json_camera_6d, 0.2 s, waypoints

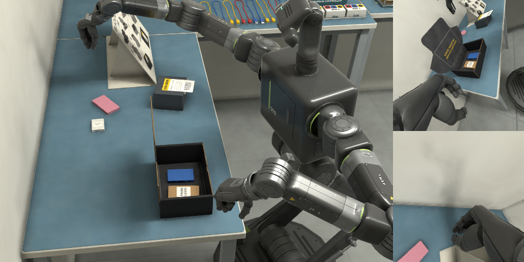R -384 -310 1848, -2 77 64, -86 -33 38, 5, tips 15 34 125, 21 51 126, 4 56 125, -12 60 122, -28 54 110. L 98 205 1328, -1 77 64, 79 39 -47, 30, tips 15 -24 124, 24 -70 125, 6 -69 125, -10 -40 66, -22 -40 59. Base. Camera 1175, 1 -77 -64
{"right": {"position": [-0.384, -0.310, 1.848], "rotation": [-0.504, 0.546, -0.669, -0.864, -0.333, 0.378], "gripper": 0.005, "thumb": [0.015, 0.034, 0.125], "index": [0.021, 0.051, 0.126], "middle": [0.004, 0.056, 0.125], "ring": [-0.012, 0.060, 0.122], "little": [-0.028, 0.054, 0.110]}, "left": {"position": [0.098, 0.205, 1.328], "rotation": [0.612, -0.503, 0.610, 0.791, 0.395, -0.468], "gripper": 0.030, "thumb": [0.015, -0.024, 0.124], "index": [0.024, -0.070, 0.125], "middle": [0.006, -0.069, 0.125], "ring": [-0.010, -0.040, 0.066], "little": [-0.022, -0.040, 0.059]}, "base": [0.000, 0.000, 0.000]}

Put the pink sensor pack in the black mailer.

{"right": {"position": [-0.384, -0.309, 1.848], "rotation": [-0.504, 0.547, -0.669, -0.864, -0.331, 0.380], "gripper": 0.000, "thumb": [0.015, 0.038, 0.125], "index": [0.021, 0.051, 0.126], "middle": [0.004, 0.053, 0.125], "ring": [-0.012, 0.056, 0.122], "little": [-0.028, 0.054, 0.110]}, "left": {"position": [0.098, 0.205, 1.328], "rotation": [0.612, -0.503, 0.610, 0.791, 0.395, -0.468], "gripper": 0.030, "thumb": [0.015, -0.024, 0.124], "index": [0.024, -0.070, 0.125], "middle": [0.006, -0.069, 0.125], "ring": [-0.010, -0.041, 0.067], "little": [-0.021, -0.040, 0.059]}, "base": [0.000, 0.000, 0.000]}
